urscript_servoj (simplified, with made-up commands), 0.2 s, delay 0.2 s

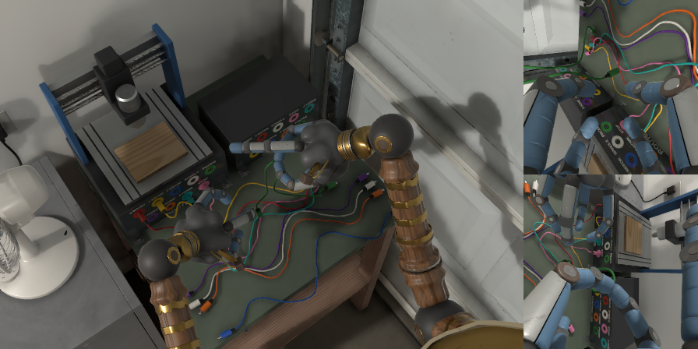R joints 24 22 -9 119 44 -100 41, 728 -239 1141, 59 50 -63, 77 -59 25, 0, tips 0 -7 164, 129 0 171, 0 8 164, -115 0 177. L joints -8 24 -9 91 42 -81 -2, 745 -120 987, 26 -72 -65, -82 20 -54, 62, tips 0 41 179, 41 0 179, 0 -41 179, -41 0 179. Torso joints 450. Base. Camera 157 167 2301, 42 -27 -87, -58 -81 -3
right: servoj([0.4208, 0.3797, -0.1615, 2.0845, 0.7600, -1.7507, 0.7073])
right: rq_move(255)
right: set_thumb([0.000, -0.007, 0.164])
right: set_index([0.129, 0.000, 0.171])
right: set_middle([0.000, 0.008, 0.164])
right: set_ring([-0.115, 0.000, 0.177])
left: servoj([-0.1410, 0.4161, -0.1618, 1.5969, 0.7261, -1.4142, -0.0302])
left: rq_move(174)
left: set_thumb([0.000, 0.041, 0.179])
left: set_index([0.041, 0.000, 0.179])
left: set_middle([0.000, -0.041, 0.179])
left: set_ring([-0.041, 0.000, 0.179])
set_torso([0.450])
set_base([0.000, 0.000, 0.0000])

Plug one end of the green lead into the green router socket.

right: set_thumb([0.000, 0.003, 0.157])
right: set_index([0.129, 0.000, 0.172])
right: set_middle([0.000, -0.007, 0.153])
left: rq_move(175)
left: set_thumb([0.000, 0.040, 0.179])
